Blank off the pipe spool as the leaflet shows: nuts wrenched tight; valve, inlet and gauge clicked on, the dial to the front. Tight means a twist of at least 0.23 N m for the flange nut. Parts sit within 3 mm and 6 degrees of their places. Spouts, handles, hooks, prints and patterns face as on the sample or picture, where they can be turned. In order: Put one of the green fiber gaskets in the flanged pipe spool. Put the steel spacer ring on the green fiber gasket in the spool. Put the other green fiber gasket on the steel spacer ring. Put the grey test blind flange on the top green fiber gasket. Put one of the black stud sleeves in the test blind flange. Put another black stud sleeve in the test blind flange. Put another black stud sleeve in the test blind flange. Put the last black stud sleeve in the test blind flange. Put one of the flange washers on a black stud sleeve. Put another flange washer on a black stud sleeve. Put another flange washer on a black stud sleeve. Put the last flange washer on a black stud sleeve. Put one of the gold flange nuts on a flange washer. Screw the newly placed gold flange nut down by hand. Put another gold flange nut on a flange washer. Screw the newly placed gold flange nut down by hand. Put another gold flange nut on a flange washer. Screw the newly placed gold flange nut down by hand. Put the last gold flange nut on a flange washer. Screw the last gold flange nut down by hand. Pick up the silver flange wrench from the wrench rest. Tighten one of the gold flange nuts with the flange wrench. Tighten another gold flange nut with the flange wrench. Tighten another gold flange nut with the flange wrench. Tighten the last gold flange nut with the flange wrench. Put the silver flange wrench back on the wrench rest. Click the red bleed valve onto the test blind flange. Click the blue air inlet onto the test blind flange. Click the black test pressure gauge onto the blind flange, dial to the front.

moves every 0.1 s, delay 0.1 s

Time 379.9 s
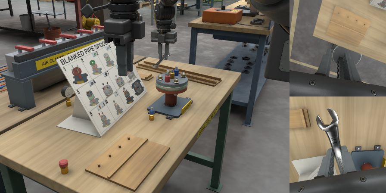C525 R524601566500600500596500472017e579504565 L491560409500600500535500594024e497474350

R502498494500464500500
R502498495500464500500e502497501
R501498495500464500500e501500501
R502499494500464500500e501497500
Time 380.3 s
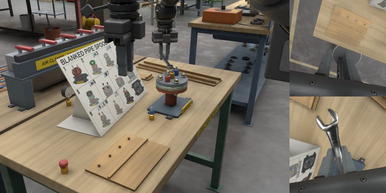C525 R524600564500600500597500523017e580503565 L491560409500600500535500594024e497474350

R502499494500464500500e501497500
R502498495500465500500e502497501
R501497495500465500500e501496500
R501498494500464500500e499498499
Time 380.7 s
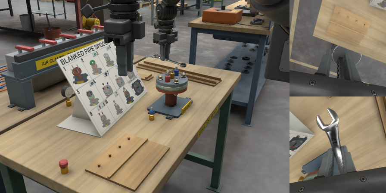C525 R525600562500600500574500568017e580502565 L491560409500600500535500594024e497474350

R502498494500465499500
R502499494500464499500
R502498494499464500500e501500501
R502498494499464500500e503503503
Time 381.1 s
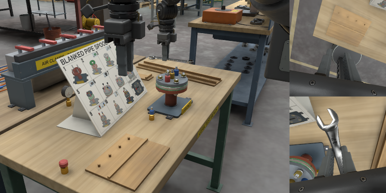C525 R526599559501600500531499595017e579500564 L491560409500600500535500594024e497474350

R502498495500464500500
R502499495500464500500
R501498494500464500500e501497500
R501498494500464500500e500500500
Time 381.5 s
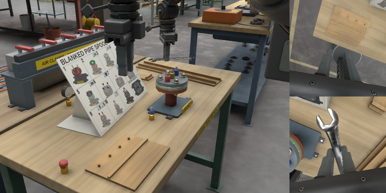C525 R526599557501600500480500598017e580500564 L491560409500600500535500594024e497474350

R502498494500465500500
R502498495500464500500e500496499
R502498494500464500500e500499500
R502498495500465500500
